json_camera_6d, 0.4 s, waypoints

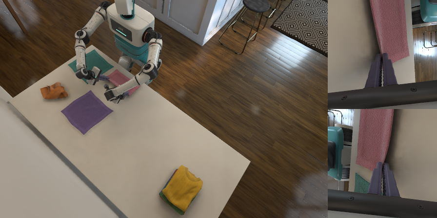R -448 -241 1571, 41 -1 91, -53 82 24, 4. L -283 -121 1524, 24 -13 96, 53 -81 -24, 5. Base. Camera 2128, 9 -47 -88
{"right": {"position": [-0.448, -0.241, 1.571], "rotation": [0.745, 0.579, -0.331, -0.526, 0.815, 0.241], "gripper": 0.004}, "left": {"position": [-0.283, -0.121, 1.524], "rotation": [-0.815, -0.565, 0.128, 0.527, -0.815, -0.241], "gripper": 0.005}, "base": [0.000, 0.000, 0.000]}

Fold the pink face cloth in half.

{"right": {"position": [-0.448, -0.243, 1.571], "rotation": [0.746, 0.579, -0.330, -0.526, 0.815, 0.241], "gripper": 0.019}, "left": {"position": [-0.282, -0.122, 1.523], "rotation": [-0.815, -0.565, 0.129, 0.526, -0.815, -0.243], "gripper": 0.022}, "base": [0.000, 0.000, 0.000]}
